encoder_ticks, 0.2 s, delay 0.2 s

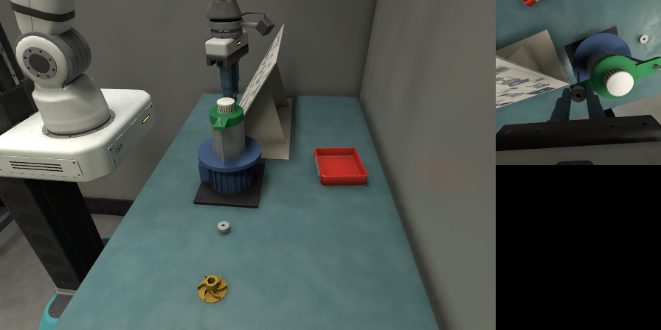R joints -6 10 129 0 41 -160, 433 42 217, 0 0 -100, -24 -97 0, 24. Torso joints 496. Base. Camera 581 -628 491, -14 81 -57, 99 15 -3
1975,2156,3520,2049,2514,231,24,496,0,0,2048

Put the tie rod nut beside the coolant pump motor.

1976,2157,3521,2049,2513,147,39,496,0,0,2048
